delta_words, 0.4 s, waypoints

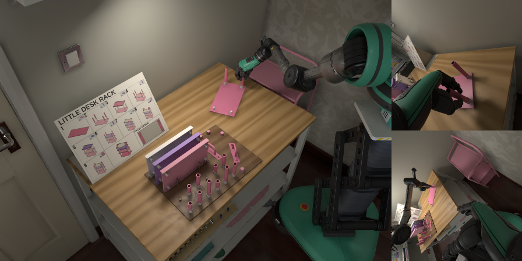R 773 898 1158, -86 13 -50, -26 72 64, 96, tips 15 -12 123, 21 106 124, 4 106 125, -13 107 122, -28 104 102. L 231 1076 1353, -6 100 0, 99 6 10, 10, tips 14 -33 124, 24 -58 125, 4 -59 125, -10 -43 56, -22 -42 51. Base. Camera 1152, -1 74 68, 100 1 0

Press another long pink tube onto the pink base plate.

R right 1 tipaway 0t500500500 L near 1 tipaway 0 open 14t501506500i500490500m502493500r500502506l500502505 B500500500
